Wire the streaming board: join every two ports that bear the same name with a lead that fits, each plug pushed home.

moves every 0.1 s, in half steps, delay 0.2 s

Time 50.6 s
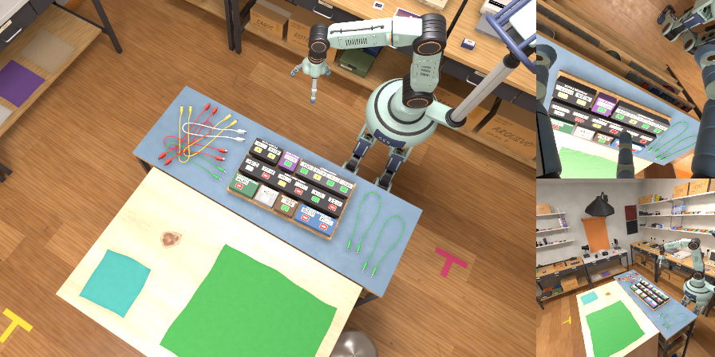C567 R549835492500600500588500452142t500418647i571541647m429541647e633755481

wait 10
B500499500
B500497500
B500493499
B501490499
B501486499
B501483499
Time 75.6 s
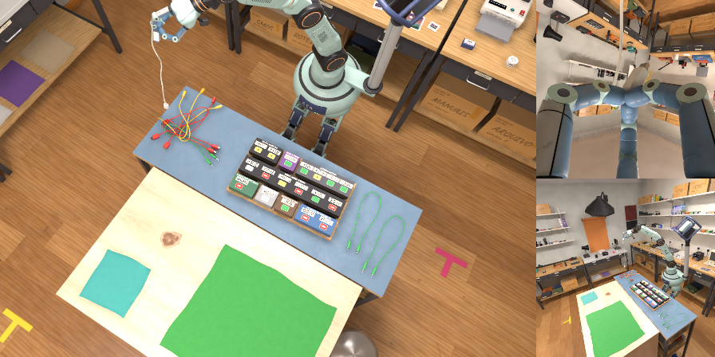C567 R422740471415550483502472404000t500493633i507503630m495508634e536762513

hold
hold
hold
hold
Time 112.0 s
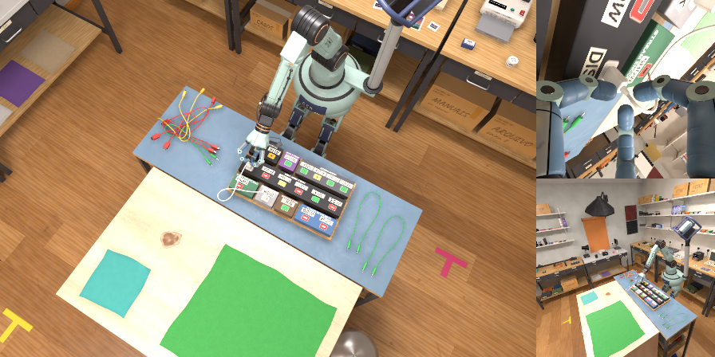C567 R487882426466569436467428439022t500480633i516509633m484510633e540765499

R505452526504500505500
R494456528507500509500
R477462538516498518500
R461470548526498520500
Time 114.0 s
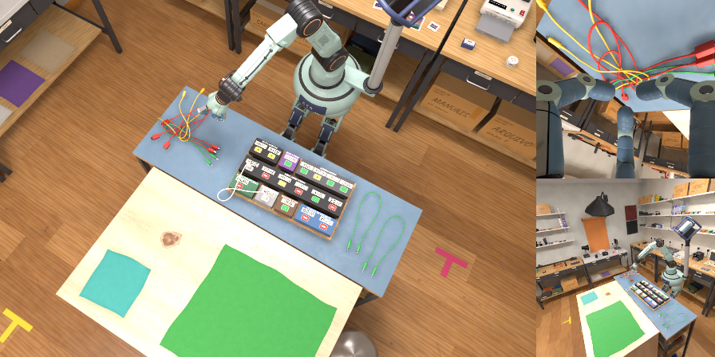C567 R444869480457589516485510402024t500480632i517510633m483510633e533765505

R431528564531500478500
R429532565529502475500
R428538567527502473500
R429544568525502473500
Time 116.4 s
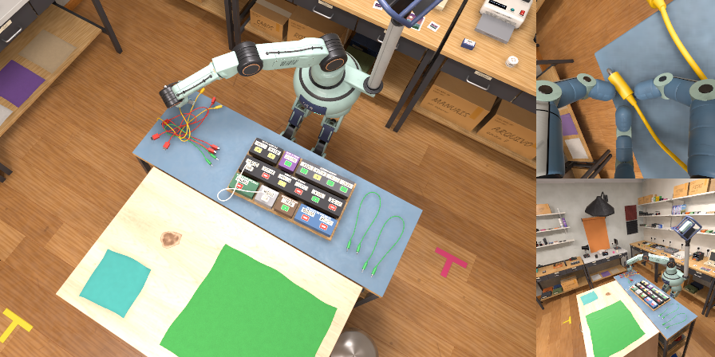C567 R409902521501583556499556417022t500481633i517508632m483507632e486819506

Rt500499500i495499500m505499500
Ri495499500m505499500
Ri500502500m505499500
Rm505499500
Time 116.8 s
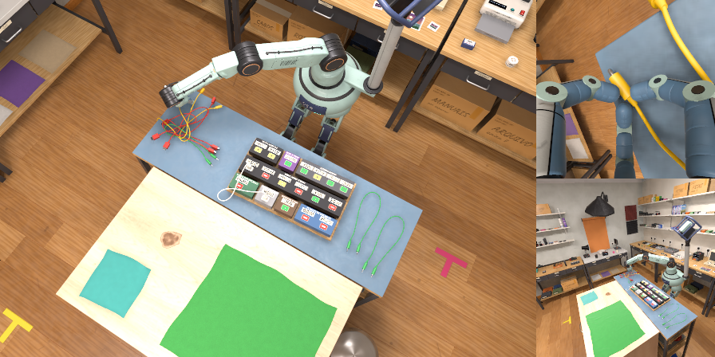C567 R409902521501582557499557418014t500484632i514506633m487506632e486819506

Rt500504498i494499497m505499497
hold
hold
R501500502
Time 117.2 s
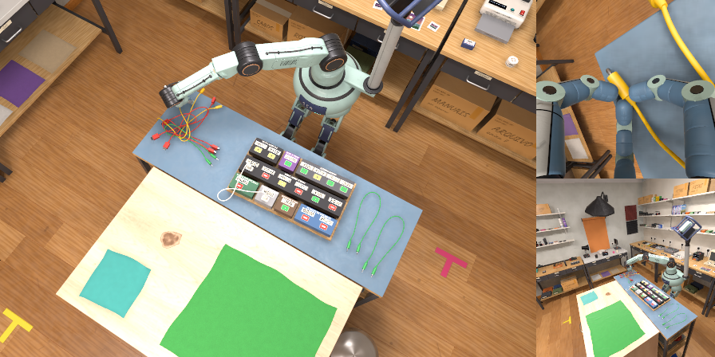C567 R409902521501582557499557418011t500483632i513505632m491503633e486819506

R500490503
R500480503t500502500i493498497m505499497
R500470500t500502499i493497496m506499496
R500466500t500503499i493497496m507498496
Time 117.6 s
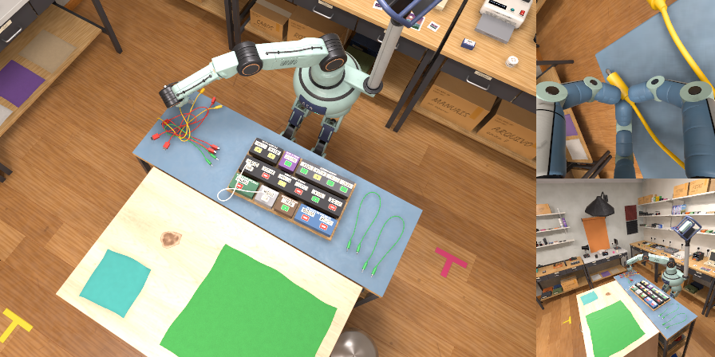C567 R409902521501582557499557418008t500486631i511505632m491503632e486819507

R499464498t500503499
R499476498t500503499i492497495m508497495
R500492500t500504498i491496494m509496494
Rt500504498i490495493m510496493
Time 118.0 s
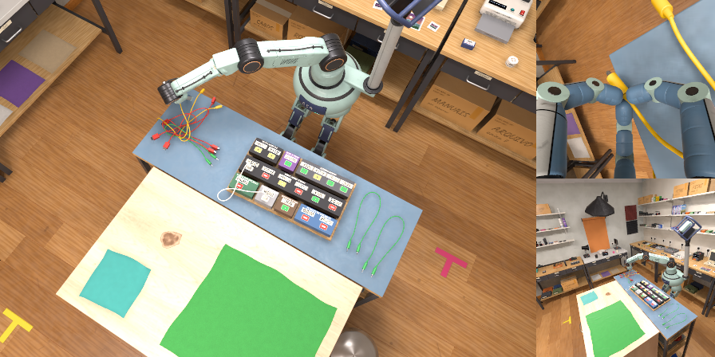C567 R409895521501582557499557418005t500488630i509504632m491503632e487815507

Rt500505498i489495493m511496493
Rt500504499i488495492m512496492
Rt500504498m513496491
R506494485500498500500t500505498i487495490m514495490
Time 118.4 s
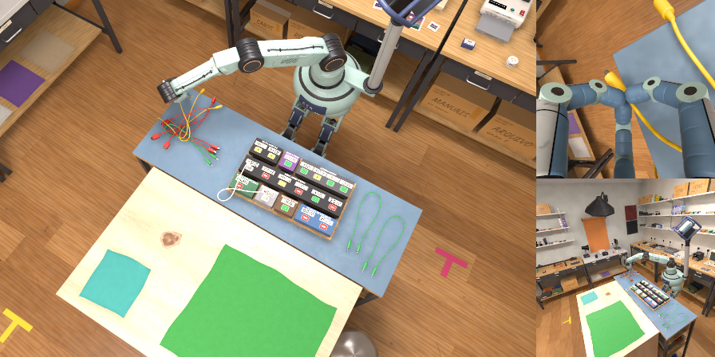C567 R409894521501582557499557418002t500491629i509503632m491502632e487815507

R515486458502492499500t500505497i486494489m515494489
R524476430500488497500t500506497i485494489
R530470415498484497500t500506496i484493488m516494487
R534468410496482498500t500507496i483493487m517493487
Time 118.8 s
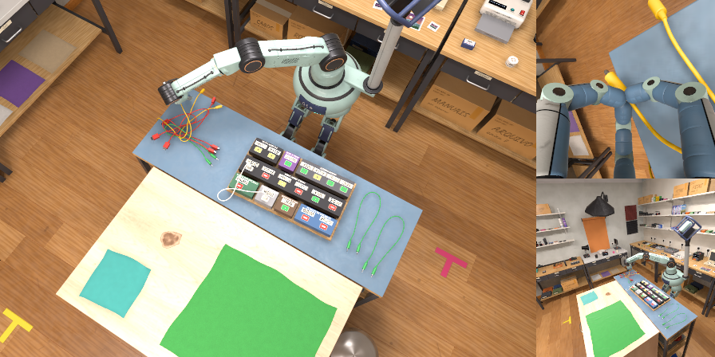C567 R410892517500582557501557418002t500492629i509503632m492502633e489813505

R534464407495482497500t500508495i483492486m518493486
R532460408492482496500i482492485m519492485
R532458408490480497500t500509494i481492484m519492484
R534456410492480499500i480491483m520491483
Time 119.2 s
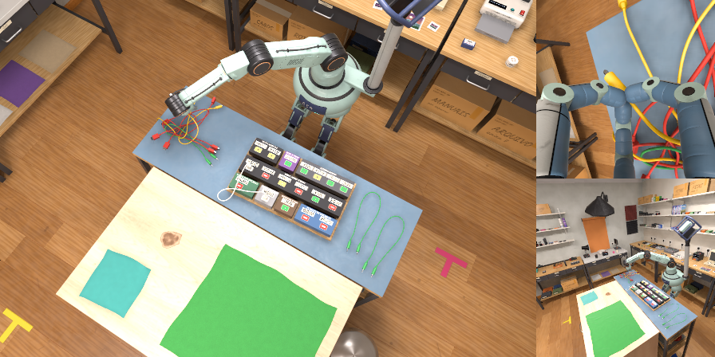C567 R417885498494583555513555418001t500492630i509503633m492502633e496806496

R533452413492480499500t500510493i480491482m521491482
R532446414489482499500
R531442417487482500500t500511492i479490480m522490480
R529438424487480500500i478490480m523490479
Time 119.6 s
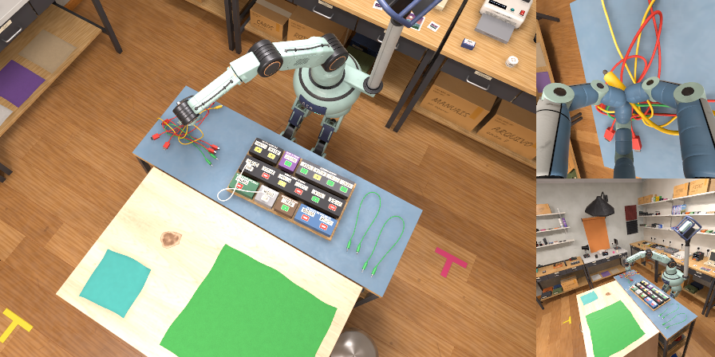C567 R424876479487587548526550417001t500492630i509502633m492502634e504798491

R529432429487480500500t500512492i478490479
R526424436486482501500t500512491i477489478m524489478
R524416446483482501500t500513490i476489477m524489476
R519406460483482501500i476488476m525488476
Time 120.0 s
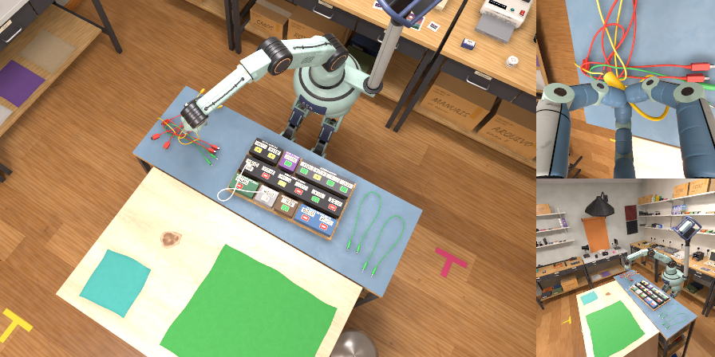C567 R431862461481591538538542418001t500492630i509502633m492502634e511791488

R514400476482484504500t500514489i475488475m526488474
R509396488484486505500i475488474
R505396496485488507500t500515488i474488473m527488473
R504394499483490508500m527487472
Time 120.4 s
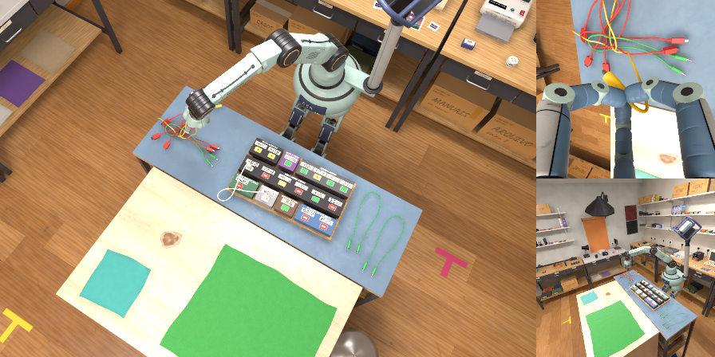C567 R435843452475594523548533419000t500493630i508502634m492502634e519782491

R504394499483490511500t500516487i473487472m528487471
R504394499484490512500i473487471m528487470
R504394499485490514500t500517486i472487470m529487469
R504396502485490514500i472486469m529486468
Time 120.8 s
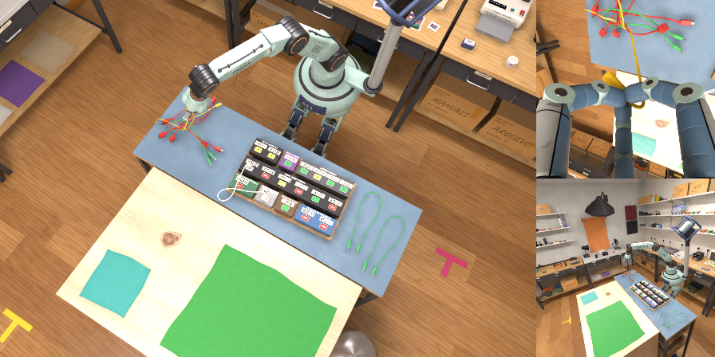C567 R436823451468594511552527419000t500493630i508502634m492502634e524774496

R504394502485490514500t500518485i471486468m530486467
R504396502485490514500i471486467m530485466
R503394500485490517500t500519484i470485466m530485465
R504396502486488518500t500519483i470485464m531485463
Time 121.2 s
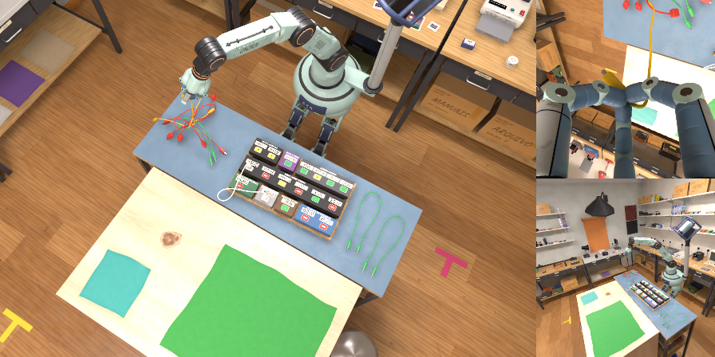C567 R437797451457590497556524421000t500493631i508502634m492502634e529769501

R504396502488486520500
R504396505488486520500
R504396505489482521500
R505414509492482519500
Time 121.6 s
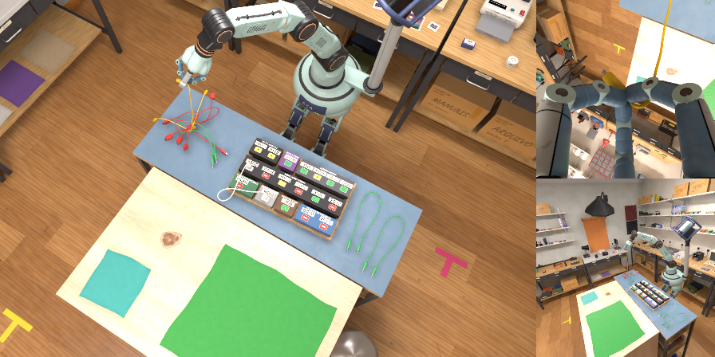C567 R437774451447583484560524424000t500493631i508502634m492502634e531767504

R507442515496484511500
R507470515499488506500
hold
R501498502
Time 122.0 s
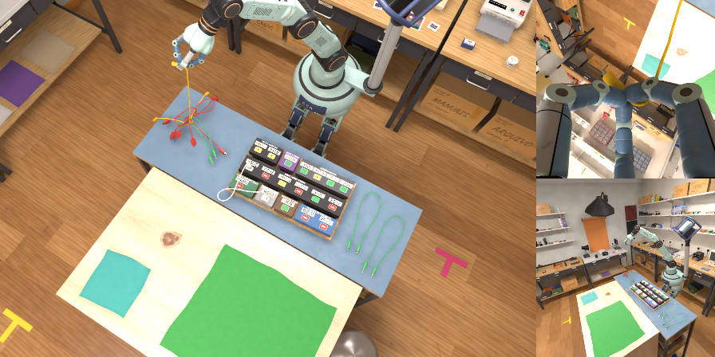C567 R439756453440575472566527430000t500493631i508503635m492502635e530766506

hold
hold
hold
hold
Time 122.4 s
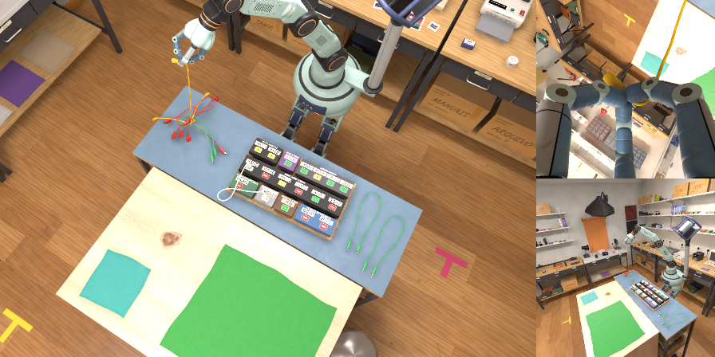C567 R439755454440574471568528432000t500493631i508503635m492502635e531765507

hold
hold
hold
hold
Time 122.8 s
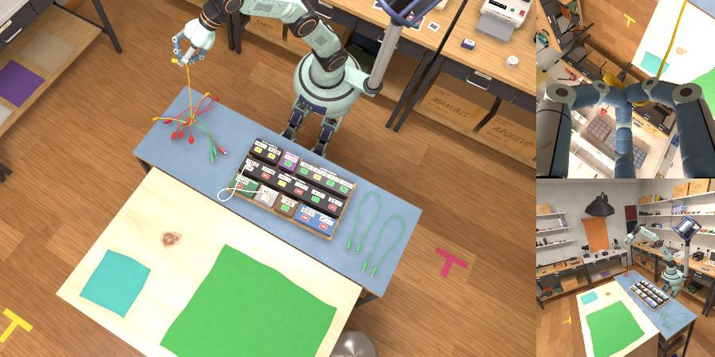C567 R439755454440574471568528432000t500493631i508503635m492502635e531765507

hold
hold
hold
hold
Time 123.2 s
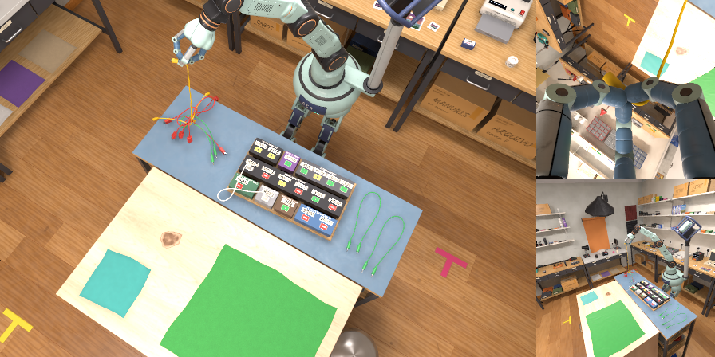C567 R439755454440574471568528432000t500493631i508503635m492502635e531765507

hold
hold
hold
hold
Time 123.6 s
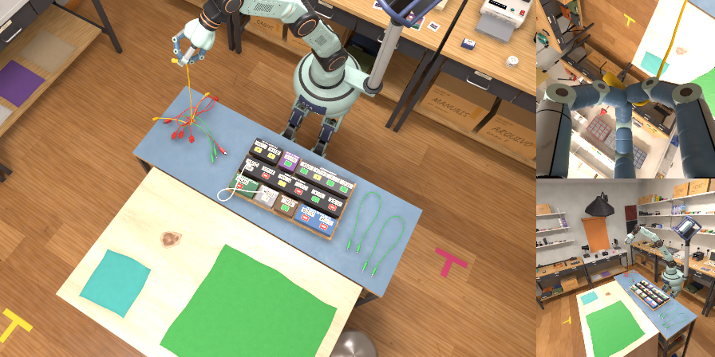C567 R439755454440574471568528432000t500493631i508503635m492502635e531765507

hold
hold
hold
hold
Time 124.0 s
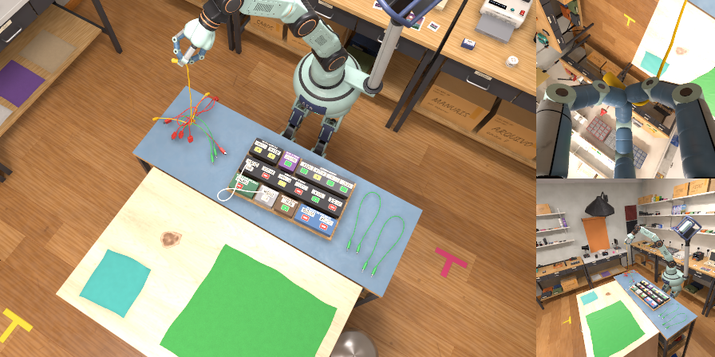C567 R439755454440574471568528432000t500493631i508503635m492502635e531765507

hold
hold
R496500465495494504500
R489500430490488510500
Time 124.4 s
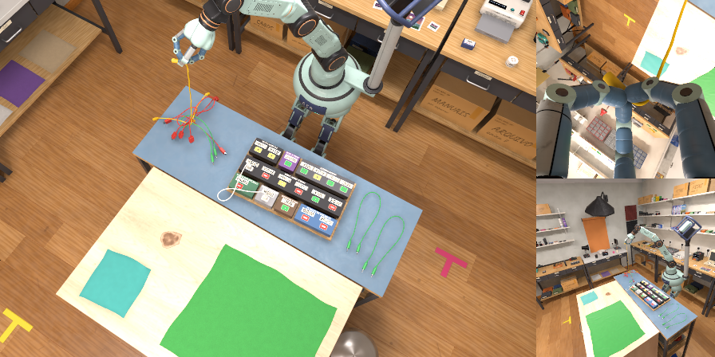C567 R439755454440574471568528432000t500493631i508503635m492502635e531765507

R485502413488486514500
R486502414488486514500
R487500416488488514500
R487516421490488510500
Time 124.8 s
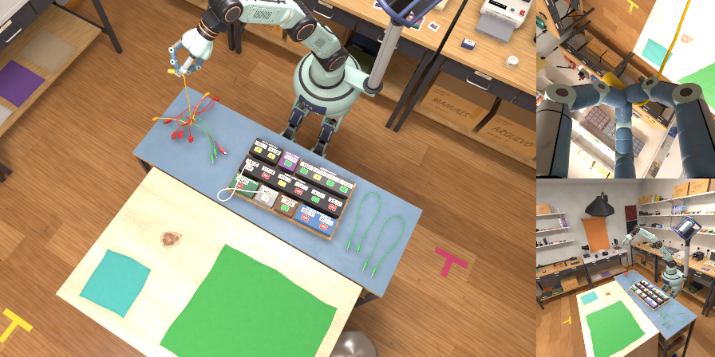C567 R437755442438569463571529435000t500493631i508503635m492502635e530768504

R489594447505492491500
R495672481521498471500
R500558500505500491500
R501352504475500533500
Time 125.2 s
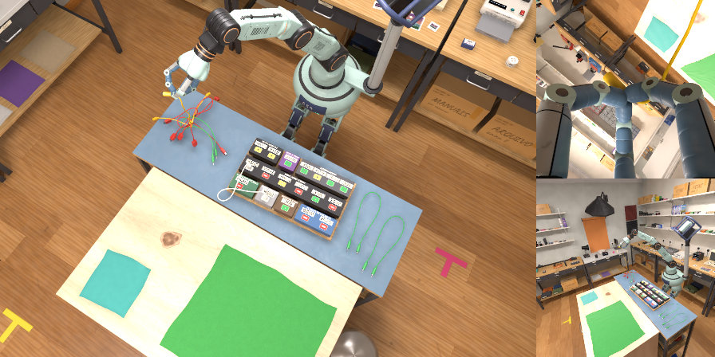C567 R434763426439566456575529440000t500493631i508503635m492502635e528771499

R505358506
R505550503505500491500
R496598495512500483500
R495428497485500520500
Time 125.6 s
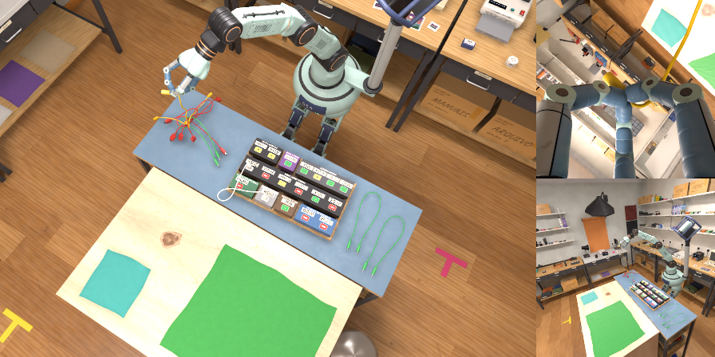C567 R434755427434558452572531438000t500493631i508503635m492502635e531768501

R504296505466500544500
R509350508476500531500
R500450500
R493496495
